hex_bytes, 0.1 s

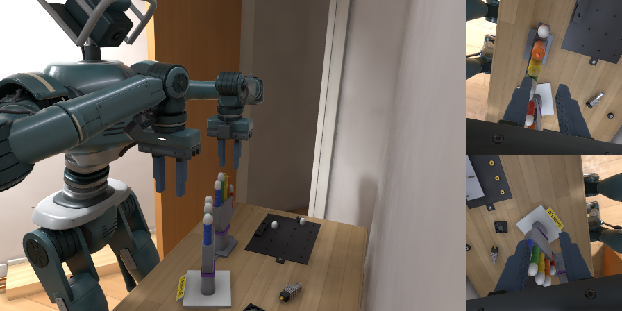R -116 295 663, 0 100 0, -93 0 38, 35. L -2 332 920, 1 100 1, 95 0 -33, 30. Base. Camera 596, 1 32 95, 100 -3 0

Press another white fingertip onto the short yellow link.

800800800800800800AD98B38B5883800800767BAE800800800
